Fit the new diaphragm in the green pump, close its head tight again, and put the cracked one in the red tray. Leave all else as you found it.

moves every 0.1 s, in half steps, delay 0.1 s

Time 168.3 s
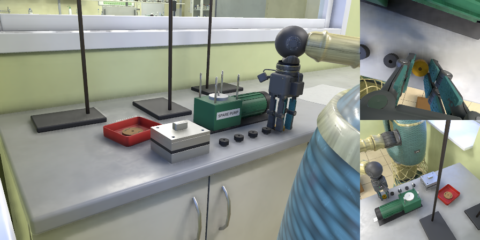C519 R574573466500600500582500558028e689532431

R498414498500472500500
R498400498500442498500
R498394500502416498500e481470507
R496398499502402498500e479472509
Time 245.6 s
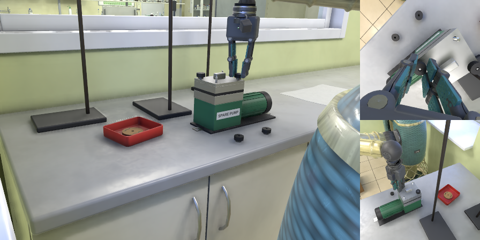C519 R542537472500600500411500545021e657496439

R498506502500606502500e502480488
R498506502500606502500
R498506502500606502500
R498506502500608502500e498476486
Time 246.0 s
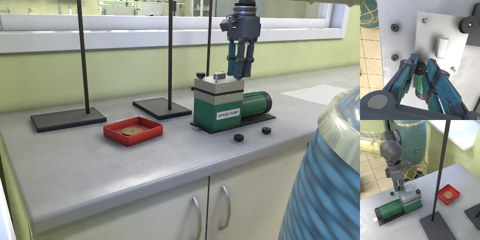C519 R542537472500600500468500595021e657491436

R498506502500610502500
R498506502500610502500e496474485
R498506502500612502500
R496506501498612502500e493468481
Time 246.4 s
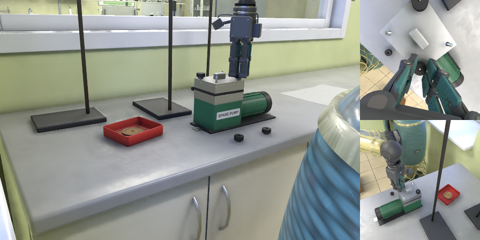C519 R542537472500600500546500589021e656485433

R496506501498612502500
R496506501498610502500e491468479
R496506501500610502500
R496506501500610502500e487462476
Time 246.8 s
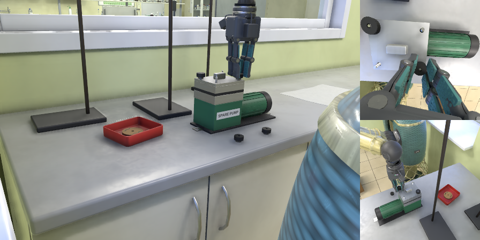C519 R542537472500600500596500528021e654478428

R496506499500612502500
R496506499500614502500e482456469
R496506499500618502500
R496508499500616502500e475450464
